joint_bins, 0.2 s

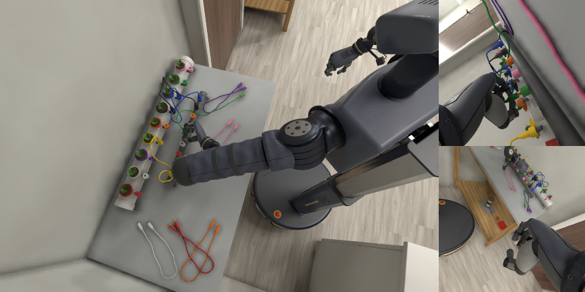R joints 51 89 -92 126 94 -28 -49, 308 -279 139, 0 0 -100, 34 94 0, 12, tips 18 28 107, 18 66 108, 6 44 74, -10 41 66, -21 39 60. L joints 54 61 -125 97 -50 -78 63, 478 445 91, 63 75 -17, -77 64 0, 1, tips 18 -35 106, 19 -57 107, 7 -45 63, -10 -43 56, -22 -42 51. Torso joints 780. Base. Camera -9 483 1106, 30 -13 -94, -54 -84 -5

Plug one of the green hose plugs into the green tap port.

128 128 128 128 127 128 129 30 128 128 128 128 128 128 128 128 128 128 128 128 128 128 128 127 127 128 126 128 128 129 0 128 128 128 128 128 128 128 128 128 128 128 128 128 128 128 128 128 128 128
